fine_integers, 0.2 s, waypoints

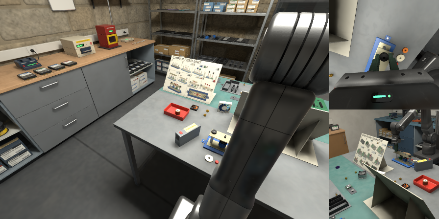R 465 -73 109, 0 0 -100, -88 -47 -1, 25. Base. Camera -95 47 625, 67 42 -61, 53 -85 0
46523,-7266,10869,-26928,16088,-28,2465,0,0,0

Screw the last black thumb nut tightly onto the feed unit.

46508,-7328,10830,-22007,22478,23,0,10,12,-1
